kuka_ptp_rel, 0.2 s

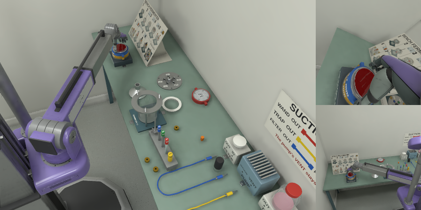R joints -52 90 286 -1 -53 1, 586 697 915, 0 0 -100, 64 77 0, 93, tips 15 -11 121, 21 104 119, 4 106 122, -13 107 119, -28 103 97. Torso joints 621. Base. Camera 147 -759 2017, 30 59 -75, 89 -45 0

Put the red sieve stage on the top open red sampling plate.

PTP_REL {A1 0.01, A2 -0.19, A3 -0.1, A4 0.01, A5 0.19, A6 0.00}
SET_torso({t1 18.2})
